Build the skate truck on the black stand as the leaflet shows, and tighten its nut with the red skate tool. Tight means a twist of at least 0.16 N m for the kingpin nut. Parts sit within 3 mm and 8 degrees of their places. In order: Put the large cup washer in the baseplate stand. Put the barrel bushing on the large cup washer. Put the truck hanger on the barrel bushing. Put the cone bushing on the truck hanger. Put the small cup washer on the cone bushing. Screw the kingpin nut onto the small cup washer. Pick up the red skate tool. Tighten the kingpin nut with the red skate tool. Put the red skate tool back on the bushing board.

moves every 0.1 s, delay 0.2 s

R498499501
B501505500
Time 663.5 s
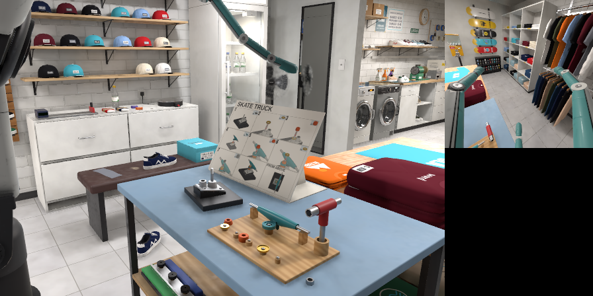C515 R534485392596528502489541409175t500404700i583548700m417548700e495418323

B505518500
B509533500
B511543500
B510542500
B508531500
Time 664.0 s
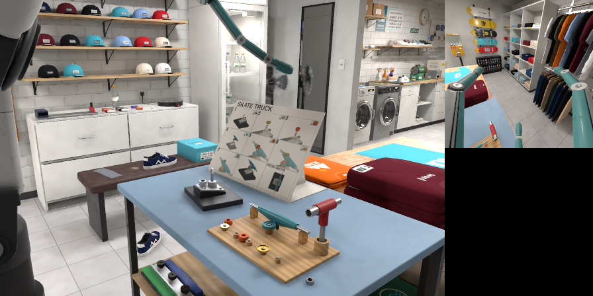C515 R532486399596529502489541410175t500404700i583548700m417548700e492417331

B504514501
hold
hold
hold
hold
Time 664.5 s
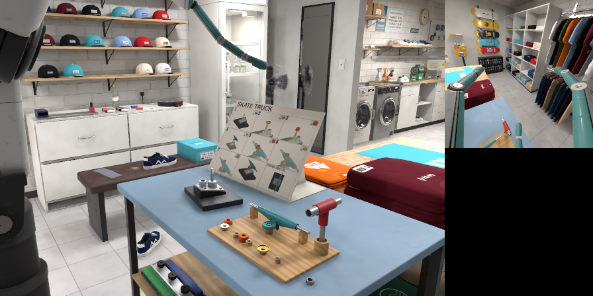C515 R526485415596528501489540409175t500404700i583548700m417548700e488418342

hold
hold
hold
hold
hold
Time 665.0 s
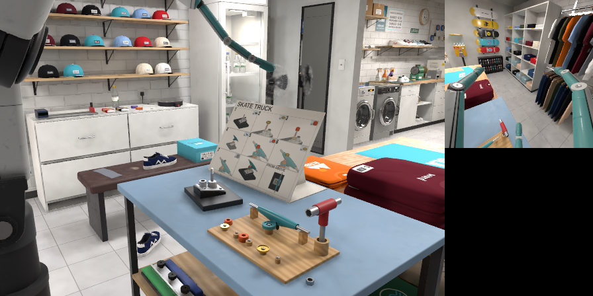C515 R528485412596529502489541409175t500404700i583548700m417548700e489418342

hold
R500505499501501502500t500503500i498499500m502499500 B500500500
R500513499503501504500t500508500i493496500m507496500
R502529500505503508500t500512500i490494500m510494500
R505543499508504511500t500511500i490494500m510494500
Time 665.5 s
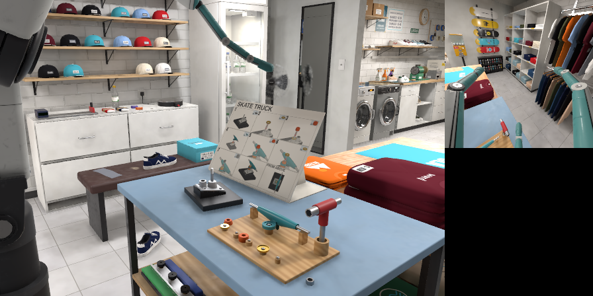C515 R527486412596529501489541410175t500406700i582547700m418547700e489418342

R507556498511505514500t500511500i490495500m509495500e531526501
R508563498512506517500t500511500i490495500m510495500e534531498
R506566499513507518500t500511500i491495500m509495500e535535496
R505568500514507519500t500511500i491494500m509495500e536539492
R503569502514507520500t500511500i491494500m509494500e535542490
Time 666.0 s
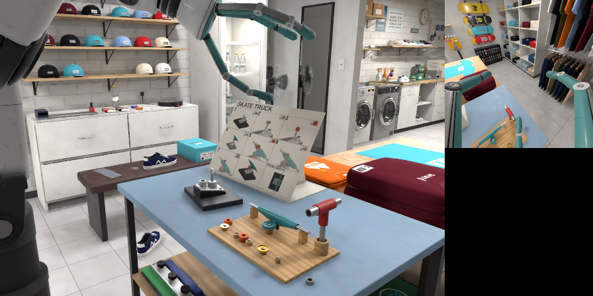C515 R530507411589546500475549416137t500425700i565538700m435538700e498425344

R502569504515507520500t500511500i490494500m509494500e533544487
R500569506515507521500t500511500i490495500m510494500e530546485
R498569509516507521500t500511500i490494500m510495500e528548482
R496568511516508522500t500511500i490494500m510495500e525549480
R495567514516508523500t500512500i490494500m510494500e523552479
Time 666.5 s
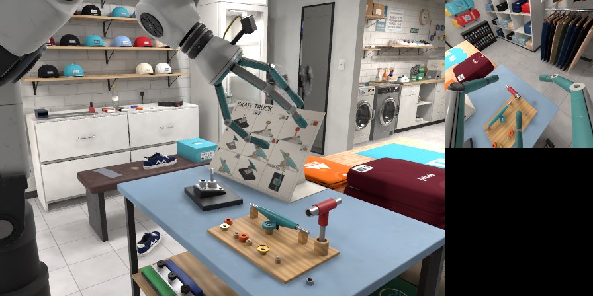C515 R531536413573568503453554431103t500443700i550529700m449529700e512441343

R494565517517508523500t500512500i490494500m510494500e520551477
R493563519517508523500t500512500i490494500m510494500e517550477
R491559519517508523500t500512500i489494500m511494500e513547477
R491553519516507522500t500512500i489494500m511494500e509544479
R492542517513506518500t500506500i490494500m511494500
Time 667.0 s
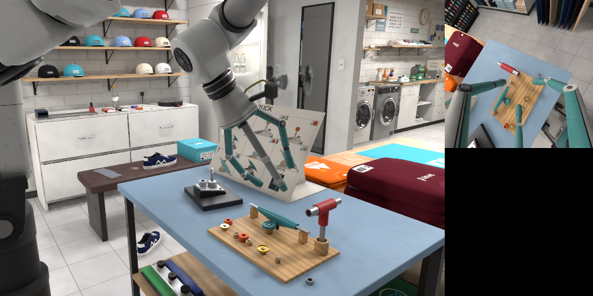C515 R527565420549586513429549449066t500462700i534520700m465520700e521460338

R494529513510504513500t500506500i495497500m505497500
R496516508t500502499m501499499
Rt500508498i493496498m507496498
Rt500501500i498499500m502499500
R498499501501500500500
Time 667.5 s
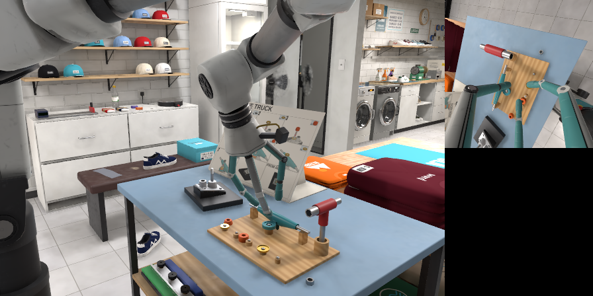C515 R524580426532592524416539461042t500473699i524514700m475514699e524473333

R498499500
hold
hold
hold
hold
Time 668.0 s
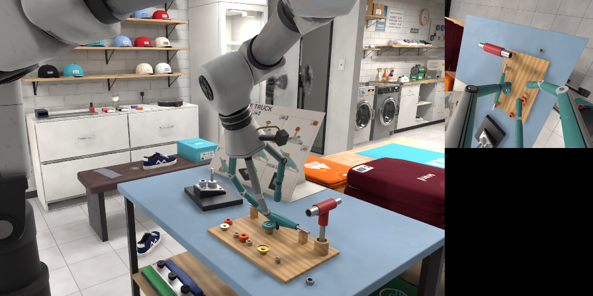C515 R524580426532592525416539462038t500474700i522512700m478513700e524474332

hold
R498498501
R497498501
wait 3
R499503501498500503500
R499509502495500506500
R500520504490501512500
